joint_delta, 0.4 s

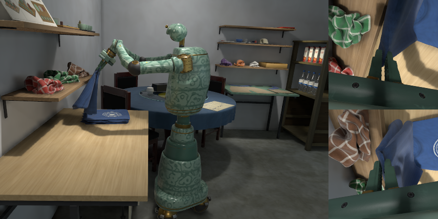R joints 82 20 -51 79 81 -109 -22, 663 -128 1196, 61 11 -79, -78 -13 -62, 7. L joints 86 14 -59 83 85 -127 16, 627 95 1195, 60 10 -79, -78 -14 -61, 7. Torso joints 388. Base. Camera 249 1855 1397, -5 -96 -26, -100 4 5

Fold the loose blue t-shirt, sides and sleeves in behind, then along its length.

R313564455614329660496498 L330546422596308641514498
